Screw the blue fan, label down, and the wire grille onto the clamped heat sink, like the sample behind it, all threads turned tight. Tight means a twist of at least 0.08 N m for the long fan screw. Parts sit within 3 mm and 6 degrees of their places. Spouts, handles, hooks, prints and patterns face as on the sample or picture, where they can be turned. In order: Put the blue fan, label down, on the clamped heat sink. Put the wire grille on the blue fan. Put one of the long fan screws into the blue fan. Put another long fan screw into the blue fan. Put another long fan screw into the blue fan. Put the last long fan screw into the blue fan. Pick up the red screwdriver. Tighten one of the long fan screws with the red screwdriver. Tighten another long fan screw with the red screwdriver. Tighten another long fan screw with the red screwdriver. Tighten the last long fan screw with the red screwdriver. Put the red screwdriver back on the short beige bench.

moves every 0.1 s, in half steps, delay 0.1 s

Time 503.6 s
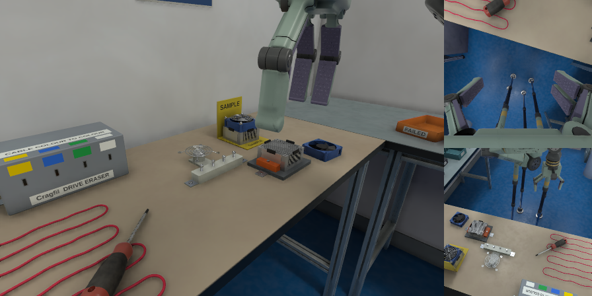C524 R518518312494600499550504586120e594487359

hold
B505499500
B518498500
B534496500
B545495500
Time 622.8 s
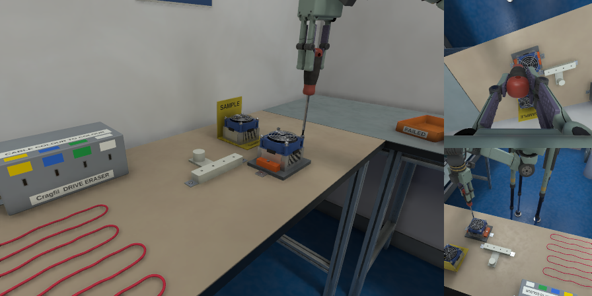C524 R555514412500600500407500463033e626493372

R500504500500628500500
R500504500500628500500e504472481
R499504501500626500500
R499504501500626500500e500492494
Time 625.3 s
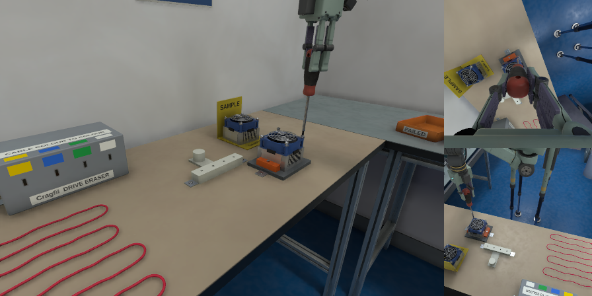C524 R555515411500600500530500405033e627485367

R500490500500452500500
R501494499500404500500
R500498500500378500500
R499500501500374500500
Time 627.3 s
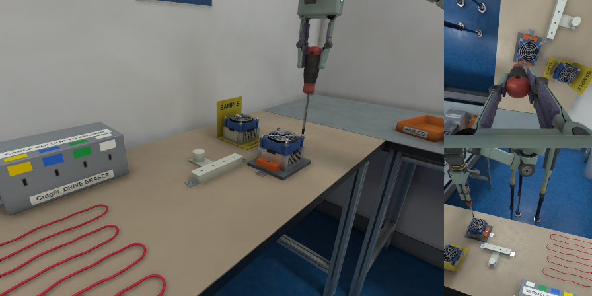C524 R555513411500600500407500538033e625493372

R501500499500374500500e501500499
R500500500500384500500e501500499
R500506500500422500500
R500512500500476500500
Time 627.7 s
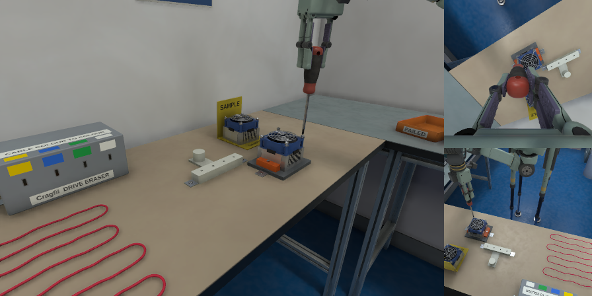C524 R555513411500600500410500457033e625494373

R500512500500542500500
R500506500500594500500e508472483
R500506500500622500500
R500504500500626500500
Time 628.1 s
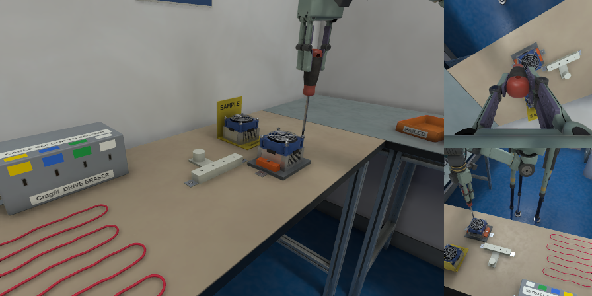C524 R555515411500600500400500491033e627490370

R499504501500628500500e502474483
R499504501499626501500e501482487
R500504500499628501500e501492493
R500504500500626500500e501502501
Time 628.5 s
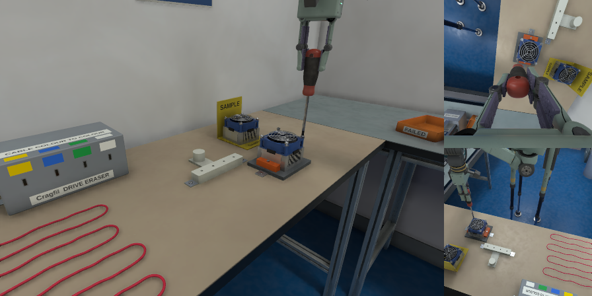C524 R555515412500600500424500565033e627486367

R499504501500628500500e500500500
R499504501500626500500e500504503
R500504500500626500500e501500499
R500504500500626500500e503504500
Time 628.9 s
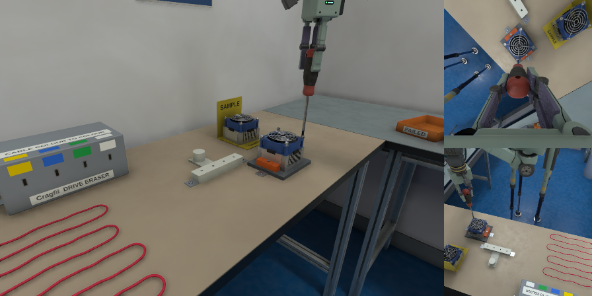C524 R555515412500600500503500600033e627485367

R500504500500626500500e503500497
R500504500500626500500e501504501
R500504500500628500500e503500500
R500504500500628500500e502506504
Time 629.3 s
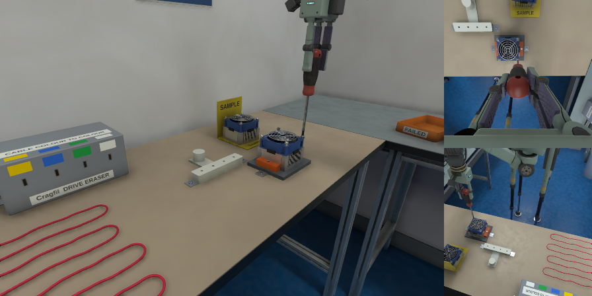C524 R555515412500600500579500561033e627485367

R500504500500626500500e501500499
R500504500500628500500e501504501
R500504500500626500500e501502501
R500504500500626500500e500500500
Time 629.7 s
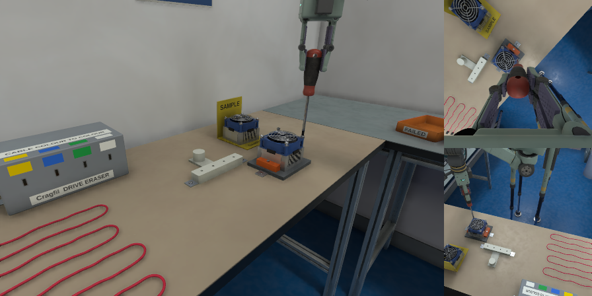C524 R555515411500600500597500475033e627485367

R500504500500626500500e500504503
R500504500500618500500e500502500
R500504500500576500500
R501504501500532500500
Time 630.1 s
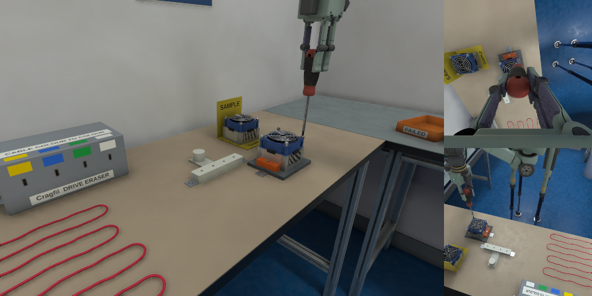C524 R555515411500600500544500410033e627486367

hold
hold
R500496500500502500500
R500490500500494500500
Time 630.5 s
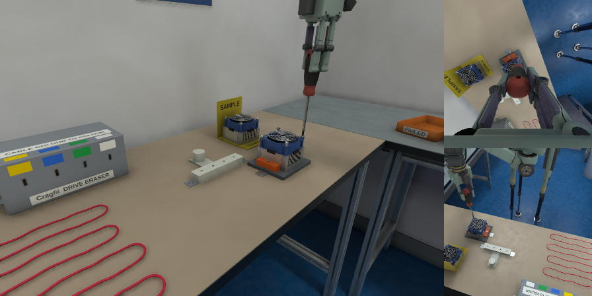C524 R555515411500600500531500405033e627485367

R500490500500452500500
R500494500500404500500
R499500501500378500500
R499500501500374500500
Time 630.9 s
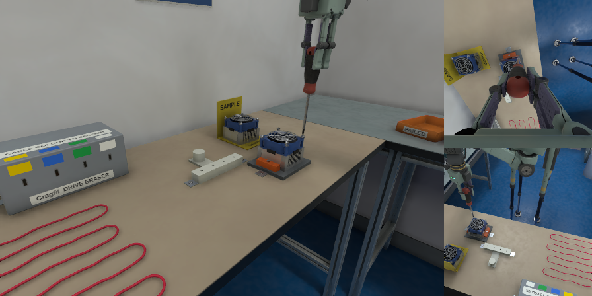C524 R555513412500600500568500427033e626489369

R500500500500374500500e495514512
R500500500501374499500
R500498500501374499500e500498500
R499500501500374500500e499502501
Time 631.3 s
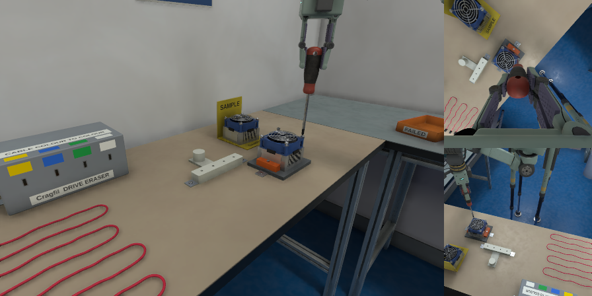C524 R555513412500600500600500496033e626492371

R500498500500374500500e500494497
R500500500500372500500e500506503
R500498500500374500500e501498499
R499500499500376500500e497504503
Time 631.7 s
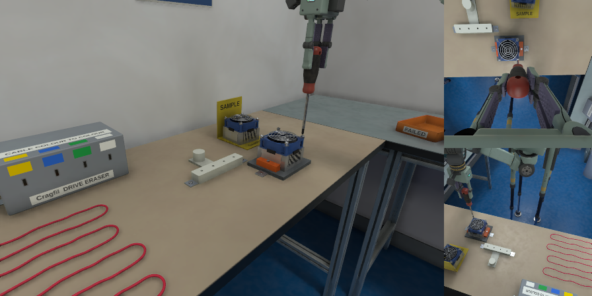C524 R555513412500600500556500583033e625492371

R499500499500376500500e500496497
R499500499500374500500e500498500
R500498500500372500500e500494497
R501500499500372500500e499502501
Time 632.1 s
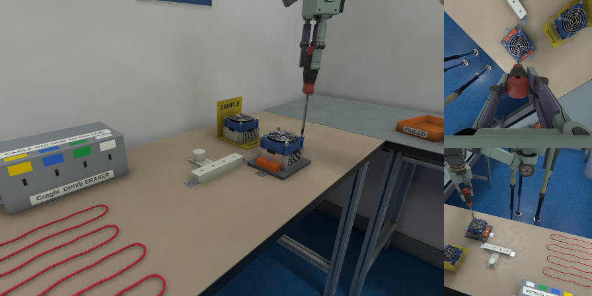C524 R555513412500600500472500596033e625492371

R501500499500374500500e500500500
R500500500500376500500e499502501
R500500500500372500500e500498500
R500500500500374500500
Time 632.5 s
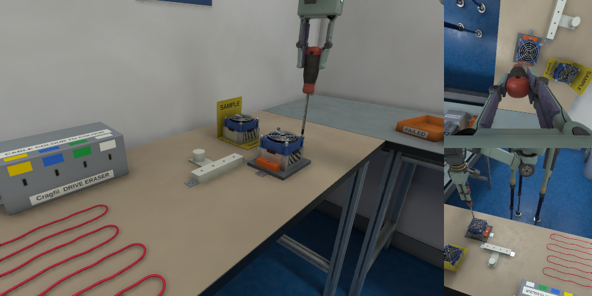C524 R555514411500600500407500537033e625492371

R501498499500376500500e496510507
R500502500500382500500e499508504
R500506500501422499500
R500512500501474499500
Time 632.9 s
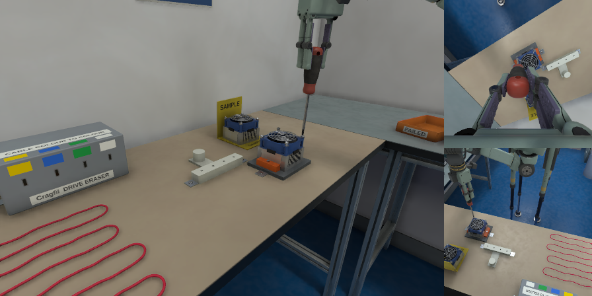C524 R555514411500600500410500456033e625494373

R500510500500544500500
R500506500500596500500
R500504500500620500500e508464477
R500504500500624500500
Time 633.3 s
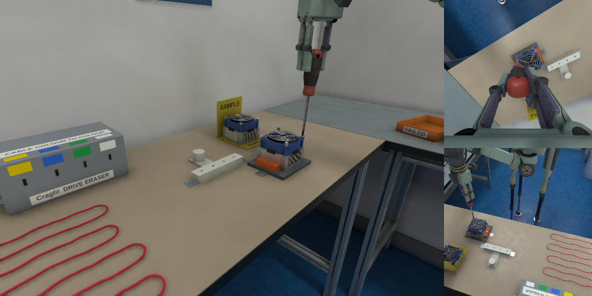C524 R555515411500600500400500493033e627490370

R500504500499626501500e504472481
R499504501499626501500e501482487
R499504501499628501500e500492494
R499504501500626500500e499502501
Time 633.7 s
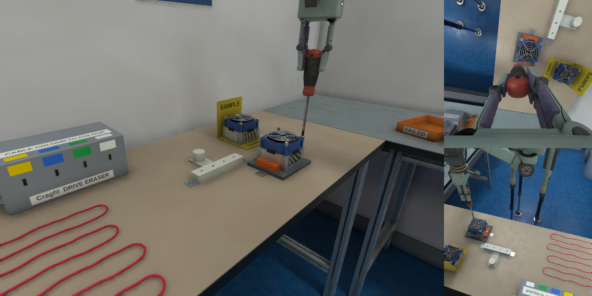C524 R555515412500600500431500572033e627485367

R500504500500628500500e500500500
R500504500500628500500e503506503
R500504500500628500500e503500500
R499504501500628500500e501502501
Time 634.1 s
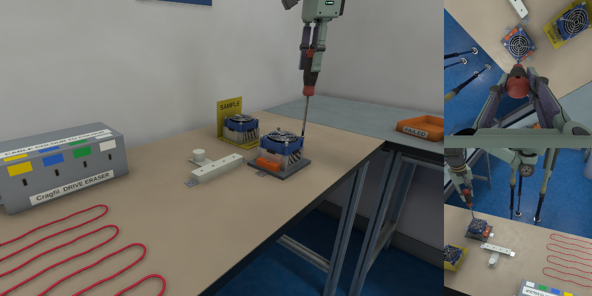C524 R555515412500600500502500600033e627486367

R499504501500628500500e500502500
R500504500500628500500e500502500
R500504500500624500500e501506501
R501504501500626500500e504500498
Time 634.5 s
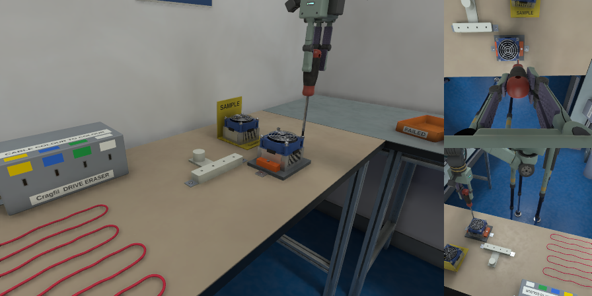C524 R555515412500600500586500551033e627486367

R501504501500626500500e501504501
R500504500500628500500e501498499
R500504500500628500500e500502500
R500504500500620500500e501502501
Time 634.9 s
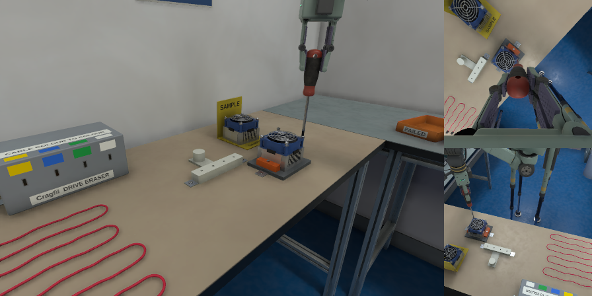C524 R555515412500600500594500466033e627486367

R500504500500596500500
R500504500500566500500e500496497
R500504500500548500500e500510506
R500500500500492500500e500498500
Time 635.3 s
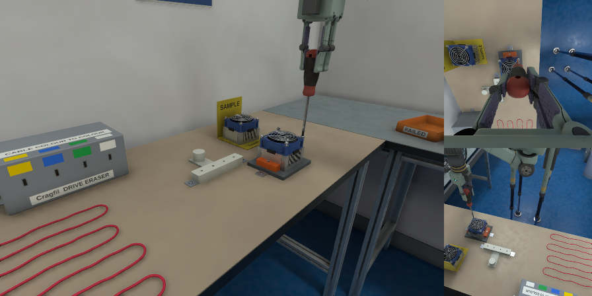C524 R555515411500600501562500421033e627485367

hold
hold
hold
hold
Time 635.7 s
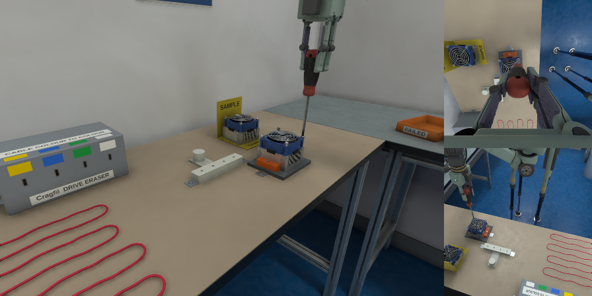C524 R555515411500600501564500424033e627485367

R500502500500516500500e500504503
R500504500500532500500e499516510
R500504503499540499500
R500504503497538500500
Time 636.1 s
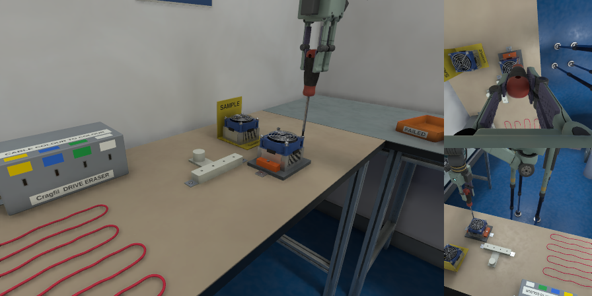C524 R555515411500600501553501415033e627486367

R500504503499526499500
R500504500500512500500
hold
hold
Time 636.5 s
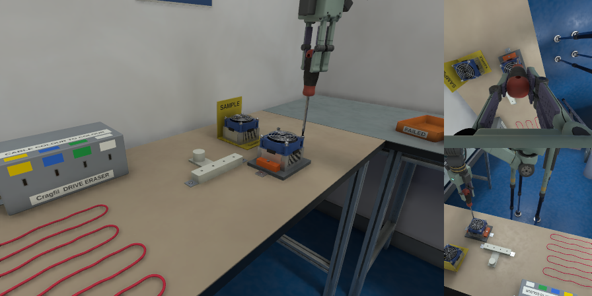C524 R555515412500600500541500409033e627485367

R500504500500514500500
R500504500500528500500
R500504500500534500500e501498499
R499504501500532500500e500508506
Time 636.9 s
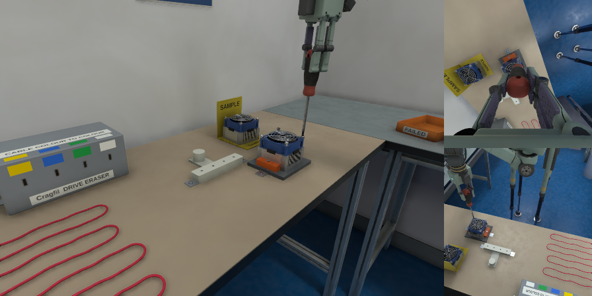C524 R555515412500600500530500405033e627485366

R500504503499522499500
hold
R500504500500506500500
hold
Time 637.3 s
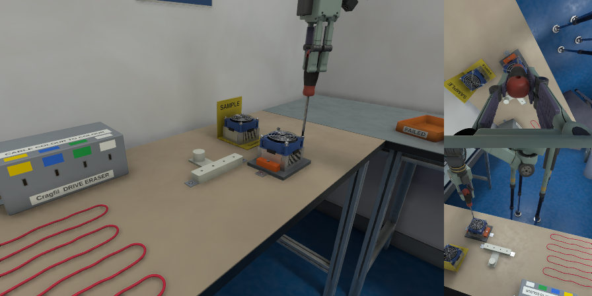C524 R555515412500600500519500402033e627485367

hold
R501492501
R501480501500496500500
R500476500500454500500
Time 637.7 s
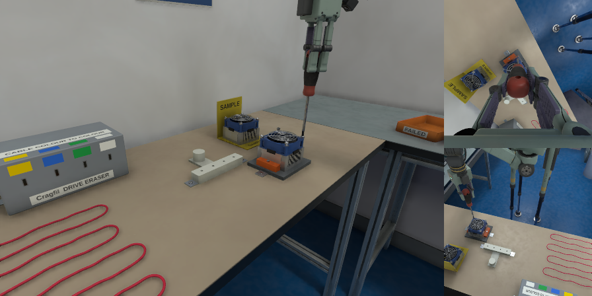C524 R555514412500600499520499402033e626485367

R499480499500406500500
R495496506500380500500
R489500515500376500500
R480500522500376500500
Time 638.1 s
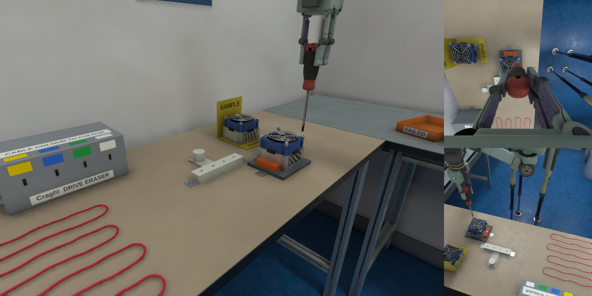C524 R554512413500600500574500433033e625488370

R470500529500372500500e461512521
R464502535500376500500e457500514
R463500537501372501500e452496513
R464500535501376501500e454498512
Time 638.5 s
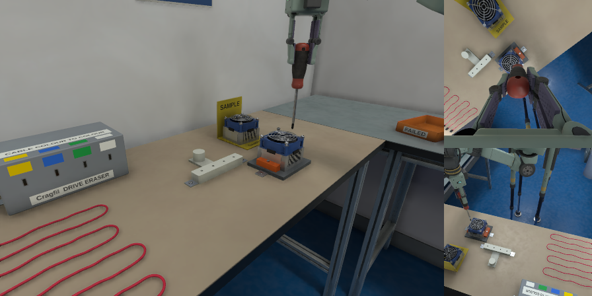C524 R548512419501600499599500517033e616491375

R467500532501376501500e458498510
R474504525503376500500e469506510
R484508518501372501500e479508508
R492506509500372500500e492506503
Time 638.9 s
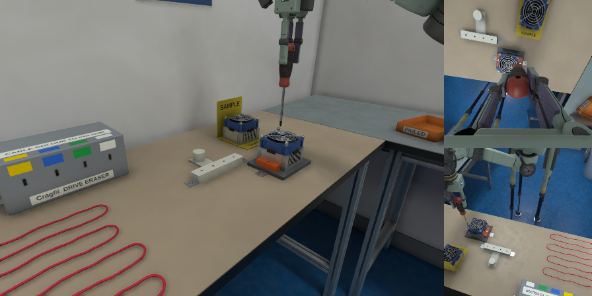C524 R542512425500600500550500587033e608491377

R497502503500372500500e499502501
R499500499501374501500
R501500499500374500500e503502500
R500500500500374500500e500496497
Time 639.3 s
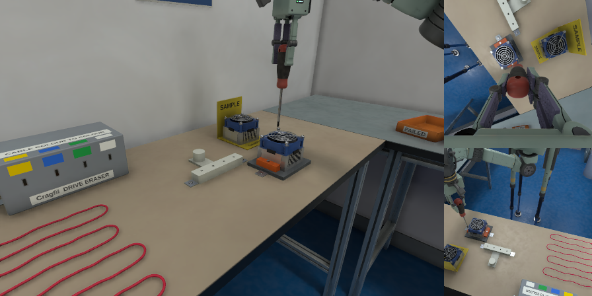C524 R541513425500600500452500588033e607493378

R500498500500374500500
R501498499500374500500e500500500
R501500499500374500500e501496499
R500498500500374500500
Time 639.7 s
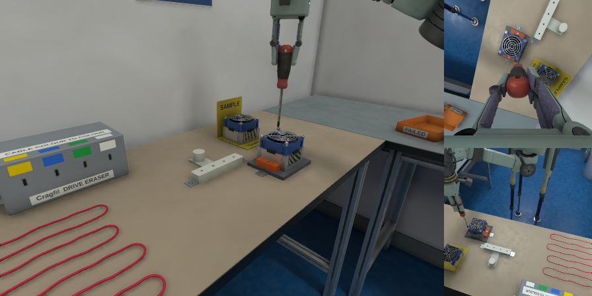C524 R541513425500600500404500529033e607493378

R500500500500382500500e500500500
R500508500500422500500
R501512499500478500500
R500512500500544500500
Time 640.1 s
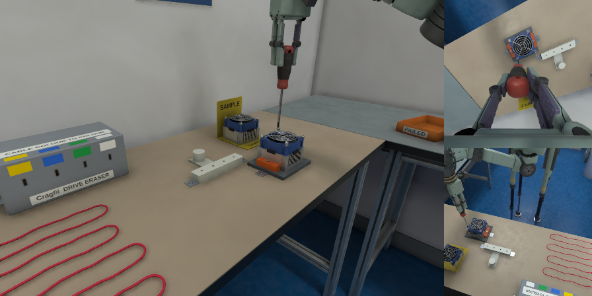C524 R542514425500600500407500463033e607493378

R497506500500594500500
R499504501500620500500
R499504501500626500500
R499504501500626500500
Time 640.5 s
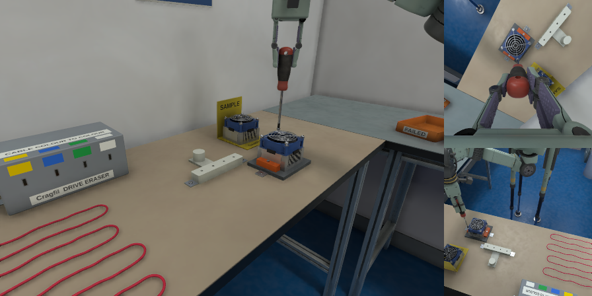C524 R541514425500600500404500527033e608491377

R499504501500626500500
R500504503501630501500
R501504501501630501500e507474484
R500504503501628501500
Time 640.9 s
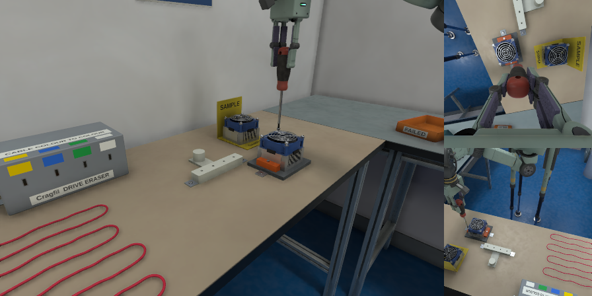C524 R541514425500600500460500592033e608487375

R499504501500628500500
R499504501500626500500e500496497
R499504501500626500500
R500504503500628500500e503506503
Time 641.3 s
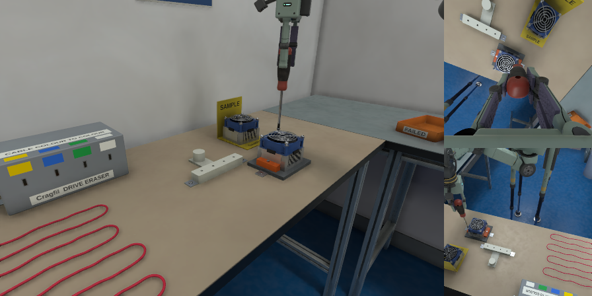C524 R541514425500600500547500588033e608483372

R500504500500628500500
R500504500500630500500e503506503
R500504500500626500500e503504500
R499504501500626500500e501504501
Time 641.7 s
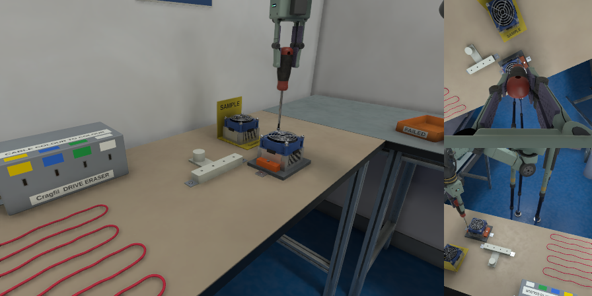C524 R542514425500600500598500519033e608483372

R500504500500628500500e501502501
R500504500500626500500
R500504500500626500500e501504501
R500504500500628500500
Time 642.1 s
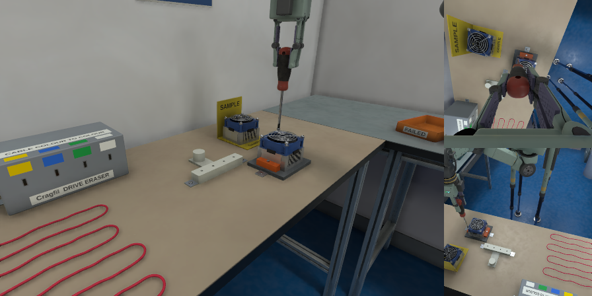C524 R542514425500600500569500427033e608483372

R500504500500620500500e503510506
R500504500500578500500
R499504501500532500500
hold
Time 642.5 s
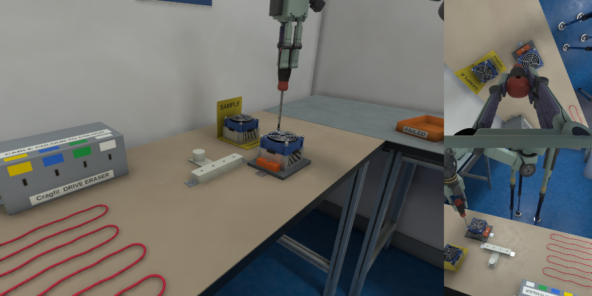C524 R542514425500600500519500402033e608484373

hold
R501496501
R501490501499492501500
R500490500500452500500
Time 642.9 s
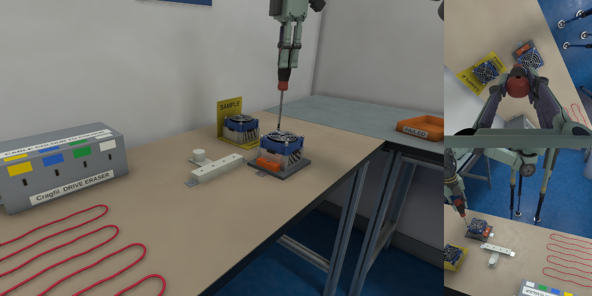C524 R542514425500600500518500402033e608484372

R499496499500406500500
R499500501500380500500
R500498503500374500500
R500498500500374500500
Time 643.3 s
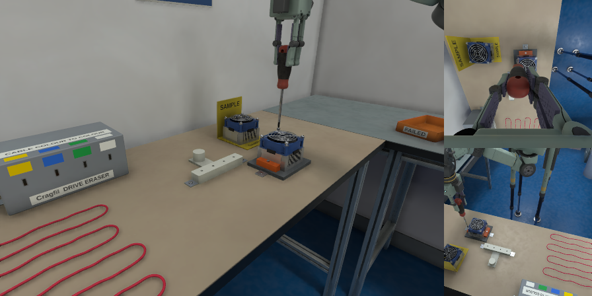C524 R542513425500600500574500433033e607486374

R500498500500374500500
R500500500500376500500
R499500501500372500500
R500500500500374500500
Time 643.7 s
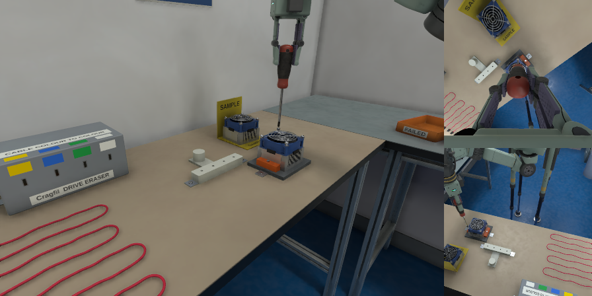C524 R542513426500600500599500517033e607490376

R499500499500376500500
R500500500500374500500e500506503
R499500499500372500500
R500500500500372500500e501498499
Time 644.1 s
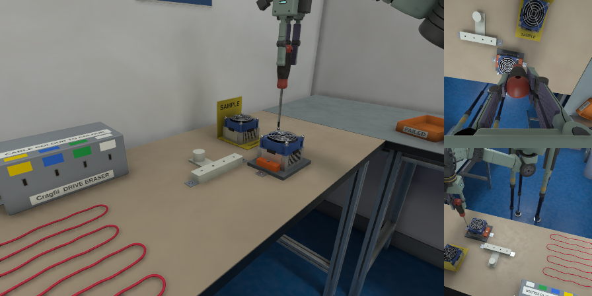C524 R541513425500600500538500592033e606493378

R500500500500374500500
R500498500500374500500e501498499
R499500499500374500500
R500500500500372500500e501498499
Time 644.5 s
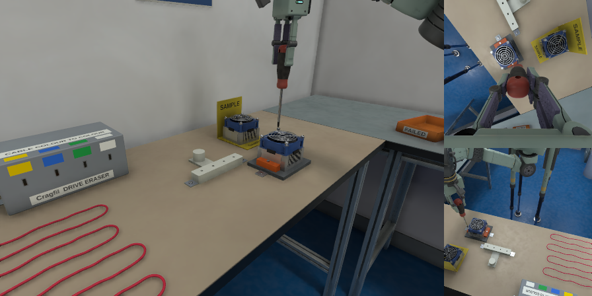C524 R541513425500600500453500588033e607493378

R501500499500372500500
R501498499500374500500e501496499
R500500500500374500500e501496499
R500498500500376500500
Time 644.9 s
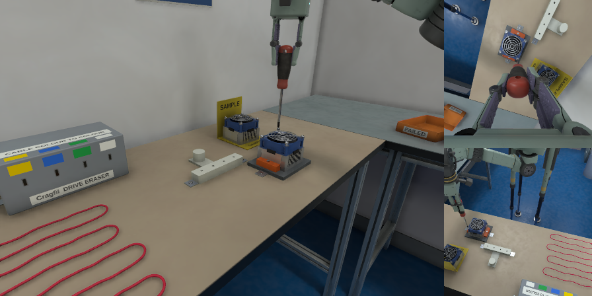C524 R541513425500600500402500519033e607493378

R500500500500380500500e500500500
R500508500500424500500
R500512500500478500500
R500510500500544500500
